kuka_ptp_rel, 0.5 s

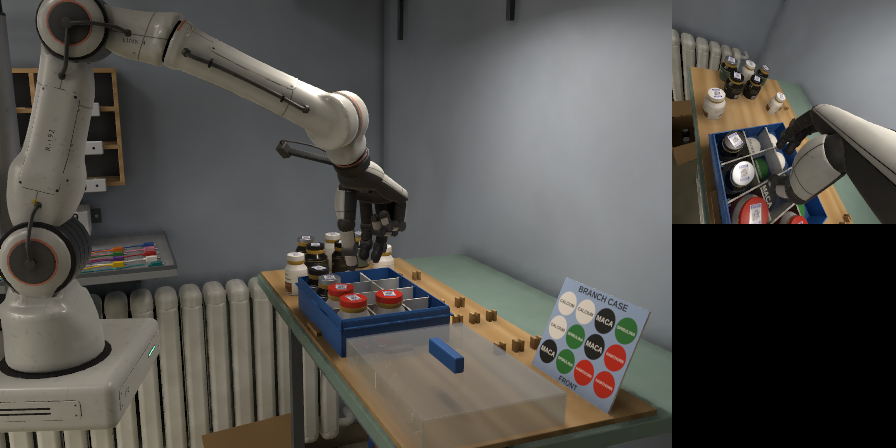R joints -4 7 109 25 57 -92, 577 159 137, -1 0 -100, 53 85 -1, 50, tips 21 31 176, 34 102 178, 9 102 178, -14 57 93, -30 56 85. Torso joints 468. Base. Camera 492 -1003 446, 3 98 -21, 100 -3 -1

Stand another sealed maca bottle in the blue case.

PTP_REL {A1 -14.44, A2 -1.30, A3 1.59, A4 -0.39, A5 -8.48, A6 13.50}
GRIP(49.8)
